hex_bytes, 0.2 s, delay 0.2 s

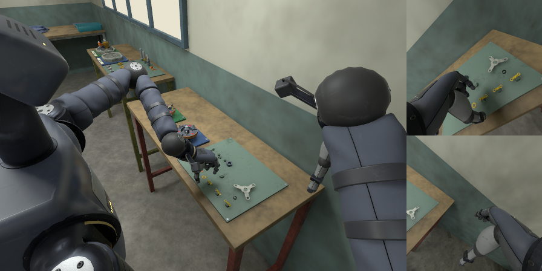R 247 316 303, 0 100 0, 83 0 56, 96, tips 15 -12 123, 21 106 124, 4 106 125, -13 107 122, -28 104 102. L 15 615 582, 6 100 4, -85 7 -53, 41, tips 15 -5 124, 15 -78 125, 7 -43 74, -10 -41 66, -21 -39 60. Base. Camera 672, 0 60 80, 100 0 0

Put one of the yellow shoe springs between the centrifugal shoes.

8008008008008008000008008008008008008008008008008008008008008008007FE804805800800800D388027AD7FE807824800800800800800800800800800800800800800
